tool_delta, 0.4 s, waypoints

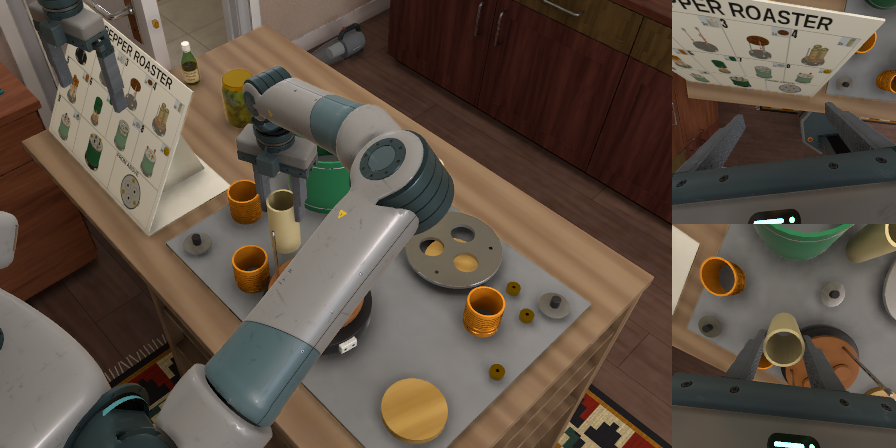R -104 903 838, 0 100 0, 92 0 -39, 56. L -452 759 999, 0 100 0, 84 0 -54, 128. Base. Camera 1056, -1 75 66, 100 1 0

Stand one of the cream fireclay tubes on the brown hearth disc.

R463551450500500506494 L500500500500500500500 B500500500
